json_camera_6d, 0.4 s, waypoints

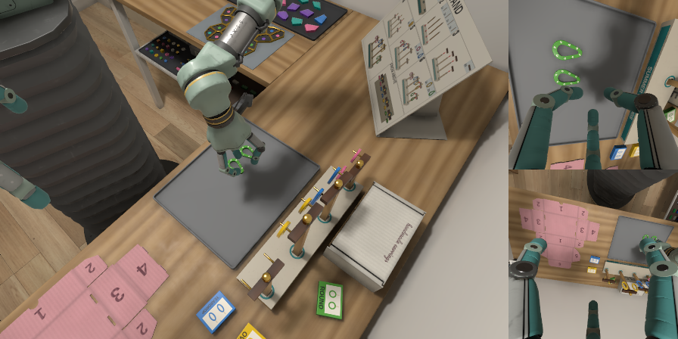R -281 -8 312, 3 52 86, 87 -44 23, 142, tips 0 -82 147, 71 41 147, -71 41 147. L -28 -19 718, 25 56 79, 97 -13 -22, 37, tips 0 27 146, 23 -13 147, -22 -13 146. Base. Camera 690, -3 -52 -86
{"right": {"position": [-0.281, -0.008, 0.312], "rotation": [-0.499, -0.735, 0.460, 0.866, -0.441, 0.234], "gripper": 0.142, "thumb": [0.000, -0.082, 0.147], "index": [0.071, 0.041, 0.147], "middle": [-0.071, 0.041, 0.147]}, "left": {"position": [-0.028, -0.019, 0.718], "rotation": [0.023, -0.821, 0.570, 0.967, -0.126, -0.222], "gripper": 0.037, "thumb": [0.000, 0.027, 0.146], "index": [0.023, -0.013, 0.147], "middle": [-0.022, -0.013, 0.146]}, "base": [0.000, 0.000, 0.000]}

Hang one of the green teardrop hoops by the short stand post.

{"right": {"position": [-0.282, -0.007, 0.312], "rotation": [-0.499, -0.735, 0.459, 0.866, -0.441, 0.234], "gripper": 0.142, "thumb": [0.000, -0.082, 0.147], "index": [0.071, 0.041, 0.147], "middle": [-0.071, 0.041, 0.147]}, "left": {"position": [-0.058, -0.045, 0.757], "rotation": [-0.215, -0.831, 0.513, 0.976, -0.202, 0.082], "gripper": 0.036, "thumb": [0.000, 0.027, 0.146], "index": [0.023, -0.013, 0.147], "middle": [-0.022, -0.013, 0.146]}, "base": [0.000, 0.000, 0.000]}
